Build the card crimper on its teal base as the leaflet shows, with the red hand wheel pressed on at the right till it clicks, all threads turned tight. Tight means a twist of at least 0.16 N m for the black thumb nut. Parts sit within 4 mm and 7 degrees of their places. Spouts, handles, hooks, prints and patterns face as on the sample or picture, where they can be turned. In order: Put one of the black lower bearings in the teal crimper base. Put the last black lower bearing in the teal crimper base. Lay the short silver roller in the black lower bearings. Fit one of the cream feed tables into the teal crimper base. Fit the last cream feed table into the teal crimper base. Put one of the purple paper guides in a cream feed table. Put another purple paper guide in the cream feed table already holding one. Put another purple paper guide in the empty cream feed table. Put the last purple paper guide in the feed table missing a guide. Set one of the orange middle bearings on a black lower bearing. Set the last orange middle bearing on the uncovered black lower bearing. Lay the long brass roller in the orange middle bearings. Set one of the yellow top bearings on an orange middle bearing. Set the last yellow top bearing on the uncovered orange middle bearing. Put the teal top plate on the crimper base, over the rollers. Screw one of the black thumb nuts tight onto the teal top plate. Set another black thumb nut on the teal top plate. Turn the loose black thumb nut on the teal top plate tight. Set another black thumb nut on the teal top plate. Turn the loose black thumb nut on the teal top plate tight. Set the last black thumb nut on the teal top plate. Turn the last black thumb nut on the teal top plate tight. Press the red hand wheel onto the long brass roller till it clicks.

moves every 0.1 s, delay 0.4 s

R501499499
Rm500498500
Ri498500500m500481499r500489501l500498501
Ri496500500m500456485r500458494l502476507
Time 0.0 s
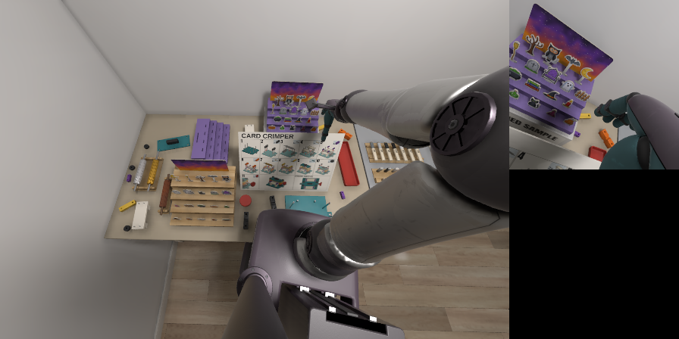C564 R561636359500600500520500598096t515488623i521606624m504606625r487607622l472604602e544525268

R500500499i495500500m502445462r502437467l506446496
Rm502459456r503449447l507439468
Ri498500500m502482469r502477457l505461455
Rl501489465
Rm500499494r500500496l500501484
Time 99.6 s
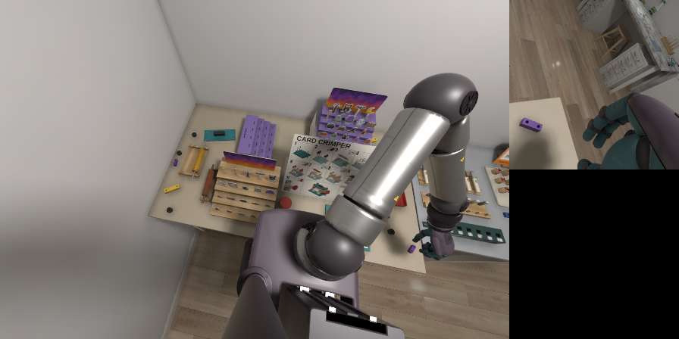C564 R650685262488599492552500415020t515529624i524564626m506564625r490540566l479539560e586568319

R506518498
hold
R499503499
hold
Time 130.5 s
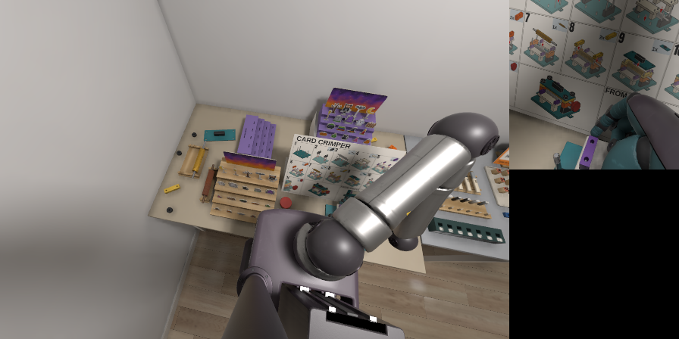C564 R592701299451586510520500598027t515518624i515575626m506544568r490542561l478540555e606582308

Rr500500502l501500501
Rl501500501
Rr500499501
Rr500499501l500499501
R499496499
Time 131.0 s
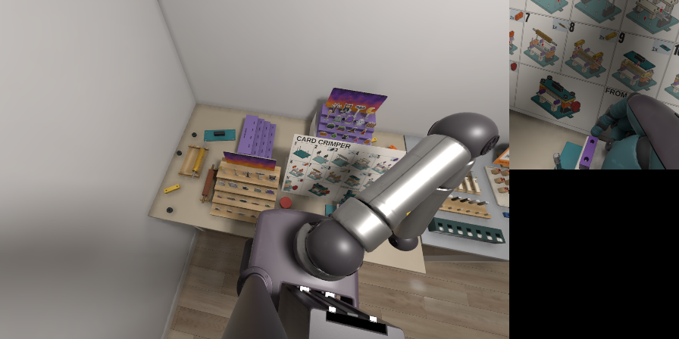C564 R592701299451586510520500598027t515518624i515576626m506543574r490541564l478540558e606582308

R499490499e494493503
R504480499500499498500
R512468499499498496500l501500500
R526462499499497492500
R543462499498495488500
R556469498498493485500
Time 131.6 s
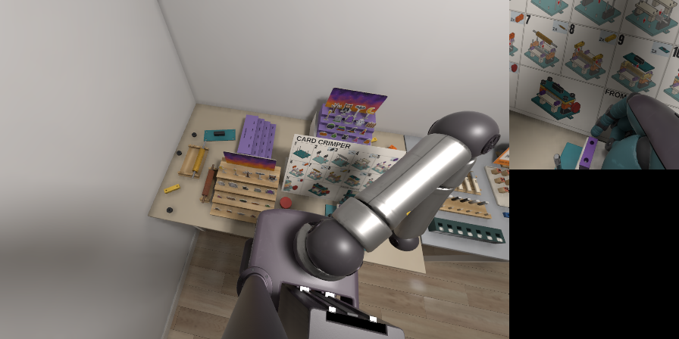C564 R592699299451586510520500598027t515518624i515576626m506543574r490540566l478539559e605582309

R566476498498491482500
R570486498498491481500
R571497498498491480500
R570509497499491481500
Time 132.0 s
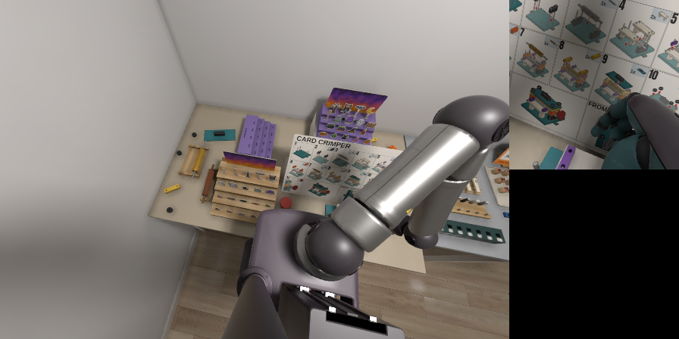C564 R601689299458591507517500599027t515518624i515576626m506543574r490540566l479539559e600571309

R568520497499491481500
R564528497500492482500
R556533498500493483500
R543533498500495487500
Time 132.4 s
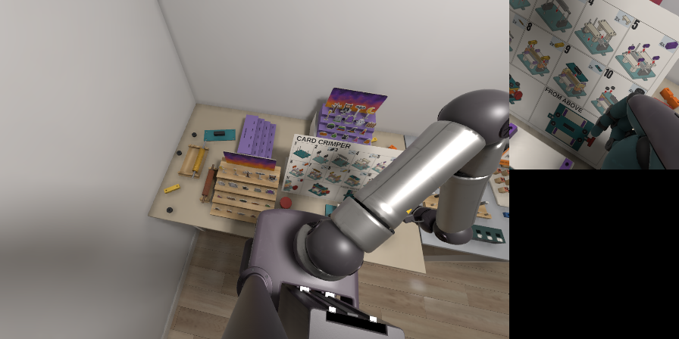C564 R622685298476597502507500600027t515518624i515576626m506543574r490540566l479539559e598567307

R527529498500497491500
R513521499501498495500
R505512499
hold
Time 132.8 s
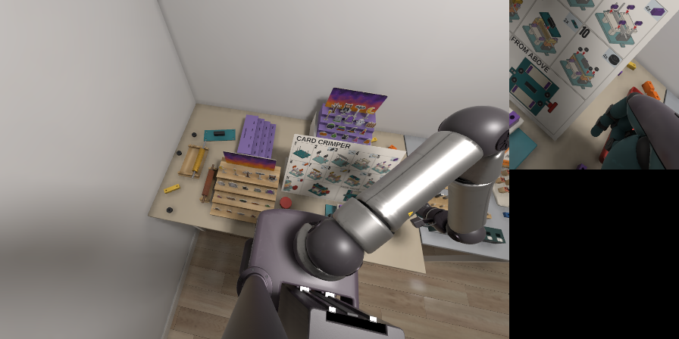C564 R643694298494600500498500600027t515518624i515576626m506543574r490540566l479539559e604575306

hold
R499500499
hold
hold
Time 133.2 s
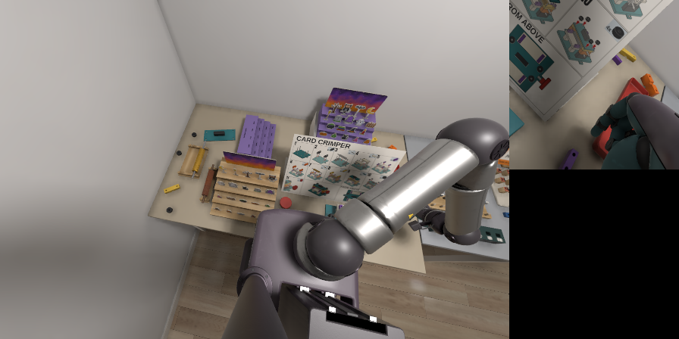C564 R648701297500600500496500600027t515518624i515576626m506543574r490540566l479539559e608582305

R499504499t500497500i500502500
R499509499500499500500
R500520499500498500500
R501528498
R501532498500498500500i500501500
R501531498
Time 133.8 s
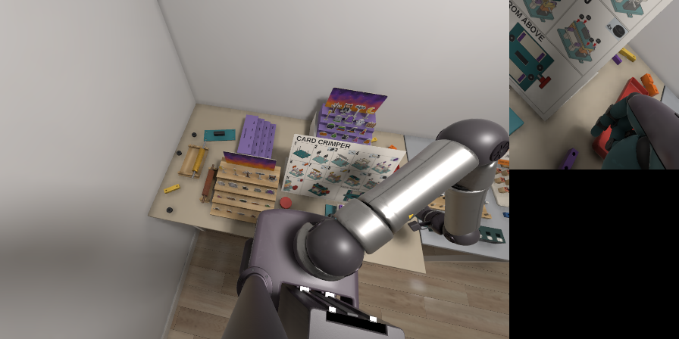C564 R648701297500600500496500600028t515517624i515576626m506543574r490540566l479539559e609583304

R500525499
R499518499
R499511499
hold
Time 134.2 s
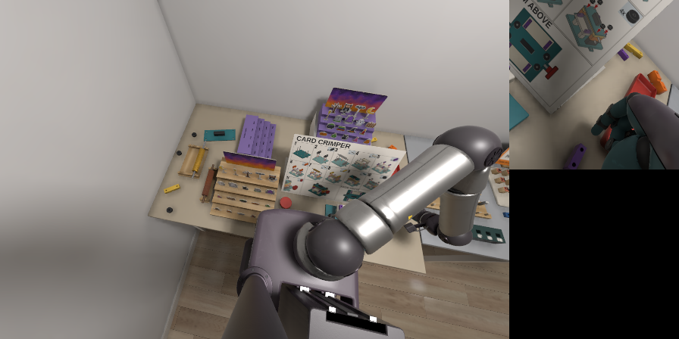C564 R649708297500600500494500600031t515515624i515578626m506543574r490540566l479539559e612589304

hold
hold
hold
Rt500505500i500494500
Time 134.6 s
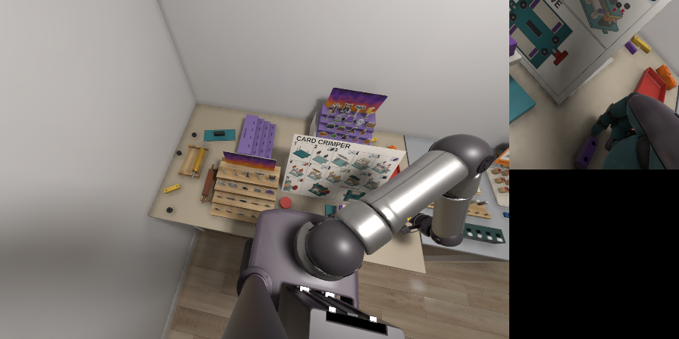C564 R649715297500600500493500600031t515515624i515578626m506543574r490540566l479539559e614594303

hold
Rt500505500i500494500
Rt500505500i500493500
Rt500504500i500493500
Rt500504500i500493500
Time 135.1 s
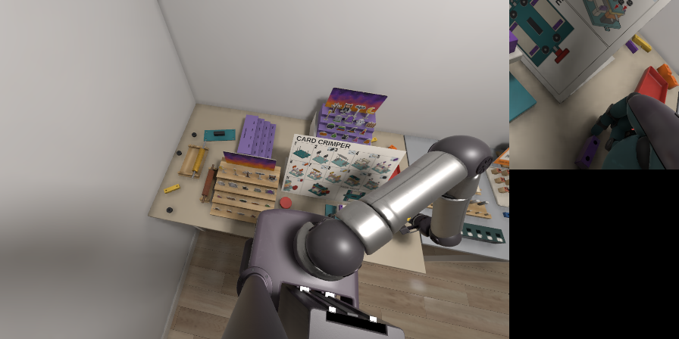C564 R649716297500600500493500600028t515517624i515576626m506543574r490540566l479539559e614595303

Rt500502500i500496499
Rt501507499i501492498m500500499r500500499l500500499
Rt501511498i502489497m500500497r500500497l500500497
Rl501500497
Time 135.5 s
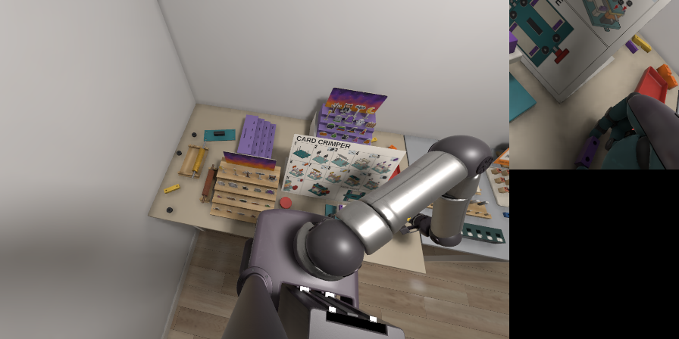C564 R649716297500600500493500600021t515521625i515570626m506543574r490540566l479539559e614595303

Rt501512497i501489497m500500497r500500497
Rm500500497r500500497l501501498
Rt501511498m500500497l500500498
Rm500500497r500500497l500500498
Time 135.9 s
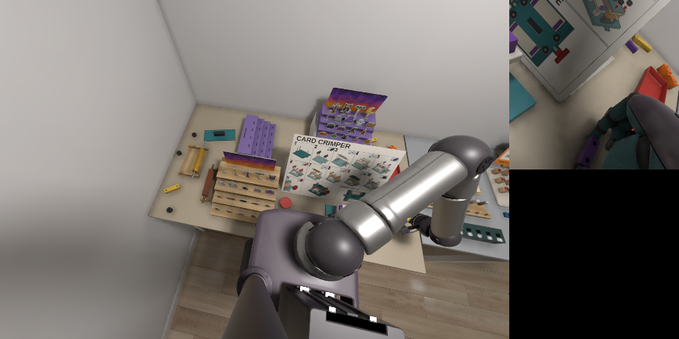C564 R649716297500600500493500600019t515522625i515568626m506543572r490540564l479539558e614595303

Rm500500497l500500498
R499498499i502489498m500500497r500501497l500501498
R499493499
R498486498500502500500t501512498m500501497r500501498l500501498
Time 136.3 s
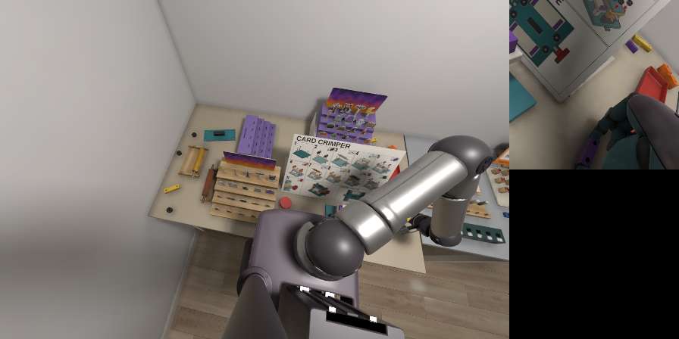C564 R649716297500600500493500600019t515522624i515568625m507543568r490540561l479539555e614595303

R495476497500508500500
R492469494500516500500
R490464492500522500500m500501499r499501499l500501499
R488462491500525500500
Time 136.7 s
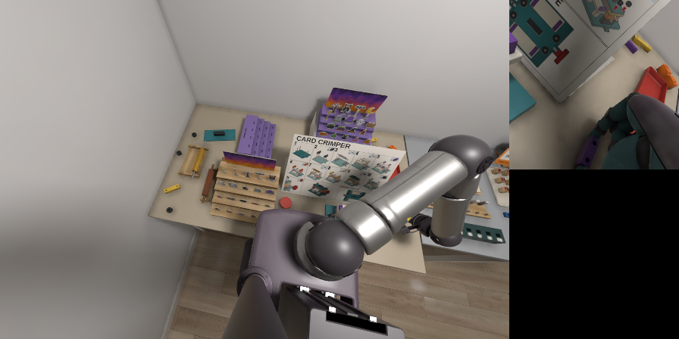C564 R649715297500600500493500600019t515522624i515568626m507544565r490541558l479540553e614594303

R488462491500526500500
R488462491500526500500e477460503
R488462491500527500500
R488462491500527500500
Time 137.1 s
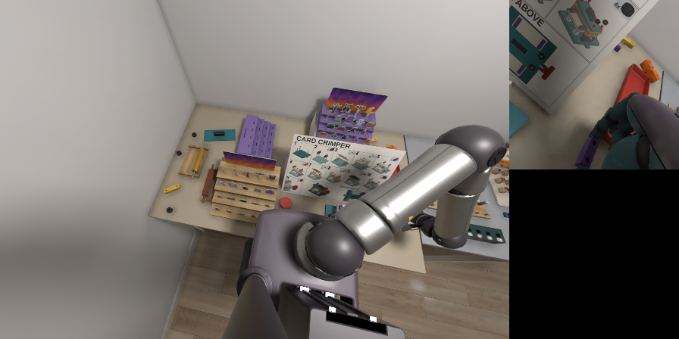C564 R647705295500600500513500599020t515522624i515568626m507545563r490542556l478542551e610583304

R488461491500527500500
R487462491500526500500
R487462490500526500500
R488462490500526500500
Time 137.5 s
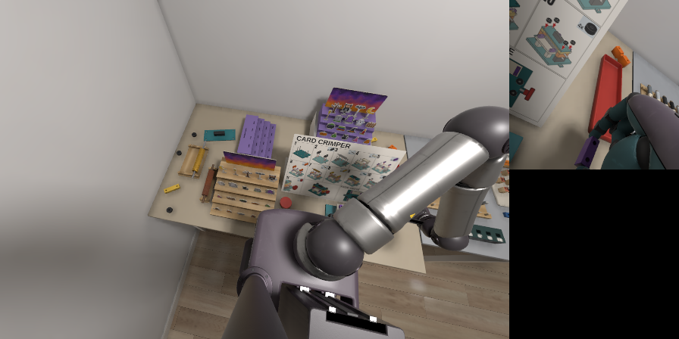C564 R644694293500600500537500593020t515522624i515568626m507545562r490542556l478542551e605573304

R488462491500527500500
R488462491500527500500
R488463491500527500500
R488465491500526500500
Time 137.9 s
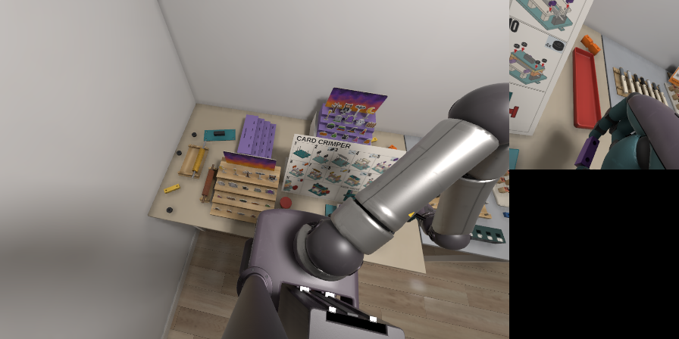C564 R640683290500600500561500579020t515522624i515568626m507545562r490542556l478542551e595561304

R488468491500526500500e454467486
R488471491500526501500e455470484
R488475491500527501500
R488478490500527500500
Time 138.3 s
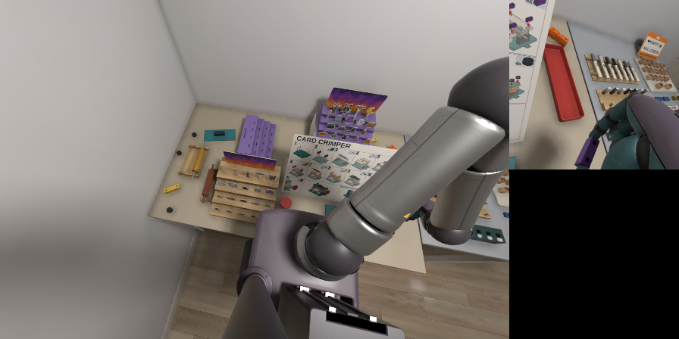C564 R637671288500600500581499558020t515522624i515568626m507545562r490542556l478542551e582548301

R488483490500527500500
R488486491500526500500
R488491491500526500500
R489494491500526500500
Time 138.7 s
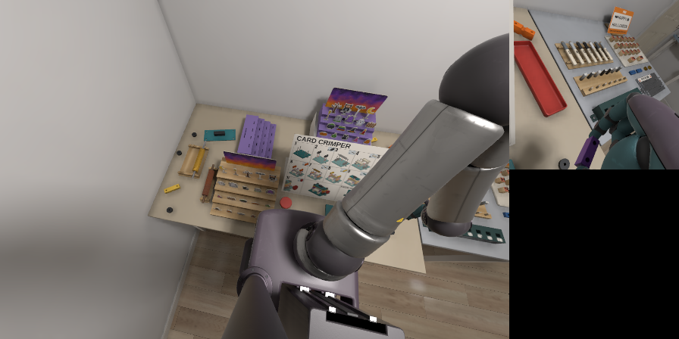C564 R634662285500600501594500533020t515522624i515568626m507545562r490542556l478542551e569538296

R489497491499527500500
R489500491499527500500
R489503491500527500500
R489506491500526500500
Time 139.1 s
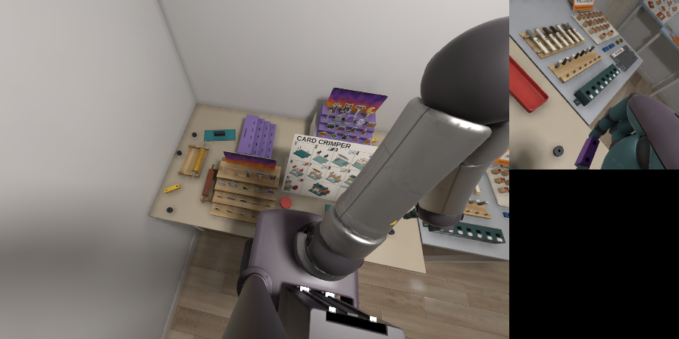C564 R630658283500600501600500506020t515522624i515568626m507545562r490542556l478542551e558534294

R489508491500526500500
R489511491500527500500
R489514491500527500500
R489516491500527500500
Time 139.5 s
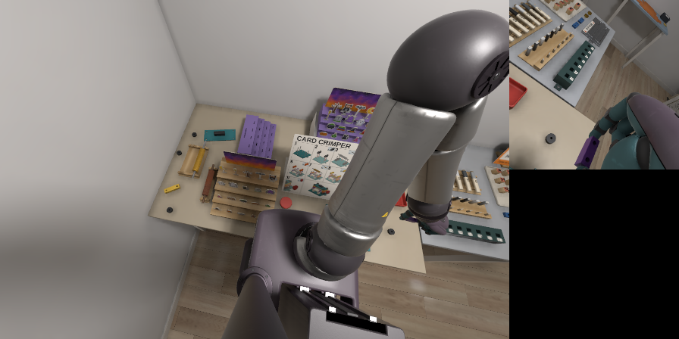C564 R627658280500600500597500477020t515522624i515568626m507545562r490542556l478542551e551535299

R489519491500526500500
R489521491500526500500
R489523490500526501500e512522523
R489525490500527501500e515522521
